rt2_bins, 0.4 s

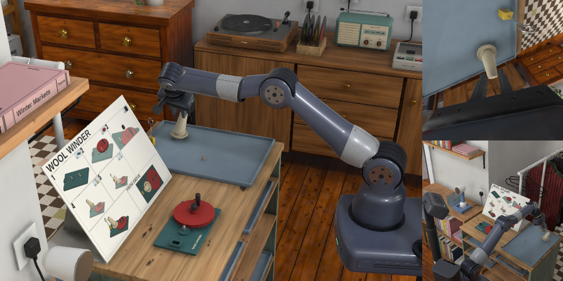R 689 -302 114, 1 -55 -84, 95 -25 18, 27. Base. Camera 389 1437 1039, 10 -86 -51, -99 -11 -1

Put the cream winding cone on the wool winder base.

0 127 120 109 128 128 128 114 128 128 128
